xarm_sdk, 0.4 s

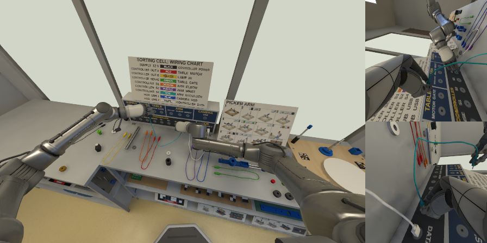R 730 -21 866, 73 -13 -67, 19 98 2, 0, tips 17 39 135, 18 60 137, 7 49 68, -11 47 60. L 707 167 1026, 67 -45 -59, 22 88 -42, 0, tips 17 -40 134, 18 -60 135, 7 -49 68, -11 -47 60. Base. Camera 137 -2 1500, 72 -3 -70, -3 -100 0
right.set_servo_cartesian([730.2, -21.2, 866.3, 178.0, 47.6, 167.4])
right.set_gripper_position(0)
right.move_thumb(16.6, 39.2, 134.5)
right.move_index(18.2, 59.8, 136.7)
right.move_middle(7.3, 49.2, 67.9)
right.move_ring(-11.1, 46.8, 60.4)
left.set_servo_cartesian([707.2, 166.8, 1025.9, -144.1, 43.6, -167.3])
left.set_gripper_position(0)
left.move_thumb(16.8, -39.7, 133.9)
left.move_index(17.9, -60.1, 135.4)
left.move_middle(6.9, -48.6, 67.7)
left.move_ring(-10.8, -46.9, 60.3)
base.move(0.0, 0.0, 0.0)

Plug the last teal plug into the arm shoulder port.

right.set_servo_cartesian([733.2, -22.3, 865.7, 178.1, 47.7, 167.4])
right.move_thumb(22.6, 73.2, 118.5)
right.move_index(24.6, 23.8, 117.6)
right.move_middle(7.3, 49.2, 68.1)
right.move_ring(-11.1, 46.4, 59.6)
left.set_servo_cartesian([707.6, 166.7, 1025.7, -144.1, 43.6, -167.3])
left.move_thumb(21.8, -71.7, 118.9)
left.move_index(23.6, -28.8, 118.6)
left.move_middle(6.8, -48.1, 67.9)
left.move_ring(-10.8, -46.3, 60.4)
base.move(0.2, -0.1, 0.0)
